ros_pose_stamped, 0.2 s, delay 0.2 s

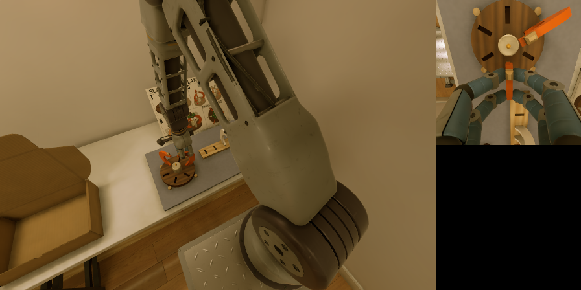R 646 86 137, 2 1 -100, 100 5 2, 3, tips 19 -8 146, 18 11 146, -18 11 146, -18 -8 146. Base. Head -27 51. Camera 182 155 746, 56 -29 -78, -45 -89 0
pose: {position: {x: 0.6462, y: 0.0859, z: 0.1366}, orientation: {x: 0.691, y: 0.723, z: 0.009, w: 0.002}}
gripper: {position: 0.0034}
thumb: {thumb_x: 0.0187, thumb_y: -0.0081, thumb_z: 0.1456}
index: {index_x: 0.0184, index_y: 0.0112, index_z: 0.1457}
middle: {middle_x: -0.0184, middle_y: 0.0110, middle_z: 0.1458}
ring: {ring_x: -0.0184, ring_y: -0.0084, ring_z: 0.1459}
base: {forward: 0.0000, left: 0.0000, turn_left: 0.000}
head: {pan: -0.471, tilt: 0.890}

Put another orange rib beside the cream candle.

pose: {position: {x: 0.6462, y: 0.0859, z: 0.1373}, orientation: {x: 0.691, y: 0.723, z: 0.009, w: 0.002}}
gripper: {position: 0.0070}
thumb: {thumb_x: 0.0187, thumb_y: -0.0105, thumb_z: 0.1449}
index: {index_x: 0.0184, index_y: 0.0139, index_z: 0.1451}
middle: {middle_x: -0.0184, middle_y: 0.0132, middle_z: 0.1452}
ring: {ring_x: -0.0184, ring_y: -0.0103, ring_z: 0.1453}
